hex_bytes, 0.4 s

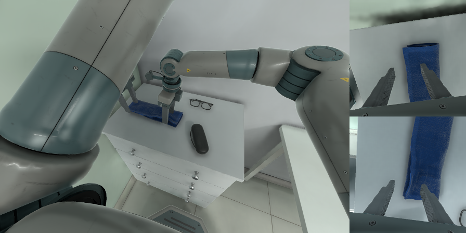R -31 444 416, -10 99 5, 37 -1 93, 60. L -221 443 490, 5 100 8, 34 -9 94, 60. Base. Camera 1352, 0 73 68, 100 0 0

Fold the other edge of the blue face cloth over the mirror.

82F78069880080180987F7FC79F6897F17F67FF887800800800
